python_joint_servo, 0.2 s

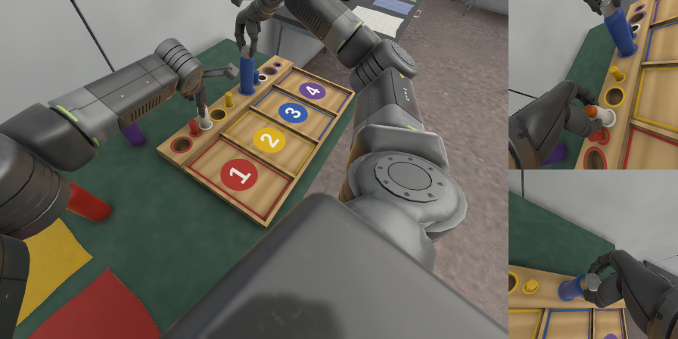R joints 81 67 -57 79 69 -73 17, 572 -498 987, -1 -1 -100, 99 -14 0, 32, tips 15 23 124, 24 69 125, 7 70 125, -10 43 56, -22 42 51. L joints 95 -22 -94 52 65 -59 49, 522 -274 902, 1 -1 -100, -84 55 -1, 24, tips 14 -26 124, 23 -64 125, 5 -64 126, -10 -43 55, -22 -42 51. Torso joints 241. Base. Head -43 54. Camera 89 -54 1314, 35 -39 -85, -68 -73 6
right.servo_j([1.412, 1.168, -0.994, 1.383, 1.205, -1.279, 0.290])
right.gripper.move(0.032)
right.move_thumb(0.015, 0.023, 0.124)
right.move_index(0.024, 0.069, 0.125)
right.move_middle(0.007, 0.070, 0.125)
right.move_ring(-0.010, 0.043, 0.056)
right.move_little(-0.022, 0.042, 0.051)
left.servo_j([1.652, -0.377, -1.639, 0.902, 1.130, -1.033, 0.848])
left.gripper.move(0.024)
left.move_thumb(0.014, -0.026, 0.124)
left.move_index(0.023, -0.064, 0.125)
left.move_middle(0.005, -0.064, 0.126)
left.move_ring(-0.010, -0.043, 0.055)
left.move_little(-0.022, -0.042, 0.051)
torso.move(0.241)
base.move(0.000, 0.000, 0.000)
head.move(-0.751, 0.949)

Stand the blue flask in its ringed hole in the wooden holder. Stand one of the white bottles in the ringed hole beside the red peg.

right.servo_j([1.407, 1.170, -0.995, 1.387, 1.205, -1.274, 0.292])
right.gripper.move(0.017)
right.move_thumb(0.017, 0.048, 0.117)
right.move_index(0.022, 0.057, 0.122)
right.move_middle(0.006, 0.057, 0.121)
right.move_ring(-0.011, 0.043, 0.056)
left.servo_j([1.619, -0.376, -1.608, 0.901, 1.084, -1.047, 0.841])
left.gripper.move(0.009)
left.move_thumb(0.015, -0.051, 0.116)
left.move_index(0.021, -0.052, 0.121)
left.move_middle(0.005, -0.050, 0.120)
left.move_little(-0.021, -0.041, 0.051)
